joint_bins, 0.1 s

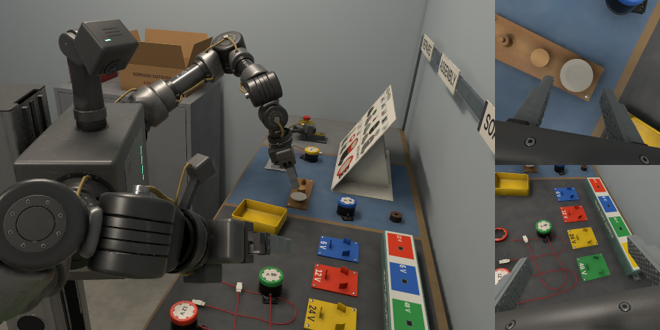R joints 74 105 -25 131 -56 41 -98, 349 -393 289, 58 61 -54, 81 -45 37, 110. L joints 122 31 -114 117 -68 1 -12, 549 206 81, 37 -4 -93, -11 -99 0, 55. Torso joints 595. Base. Camera 301 -847 633, 9 90 -43, 100 -8 4

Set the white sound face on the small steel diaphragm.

128 128 127 128 128 128 128 255 123 127 127 126 130 124 126 127 128 128 128 128
